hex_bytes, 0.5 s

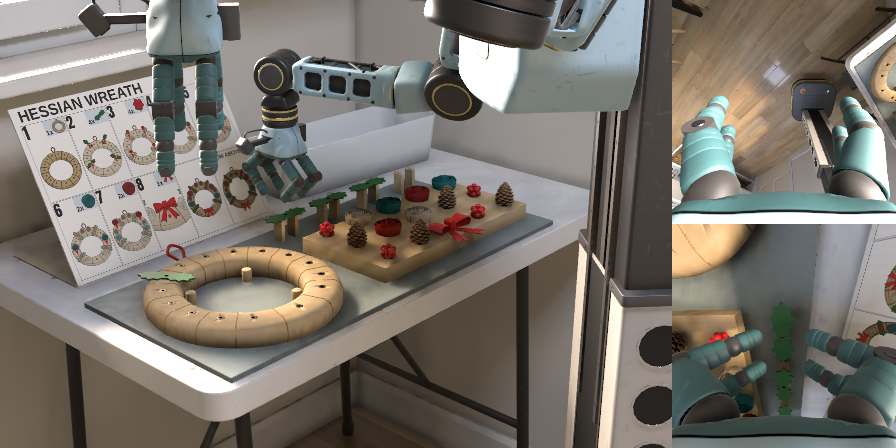R -100 672 1783, 0 100 -1, -71 0 70, 37, tips 19 -27 111, 19 26 111, -19 27 111, -19 -26 111. L -136 311 986, 0 100 0, -5 0 100, 112, tips 19 66 131, 19 -66 131, -19 -66 131, -19 66 131. Base. Camera 754, 0 37 93, 100 1 0

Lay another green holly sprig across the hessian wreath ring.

7F57F48447FD8067F1AC3800800800800800800800800800800800800800800800800800800000800800800800800800800800800800800800800800800
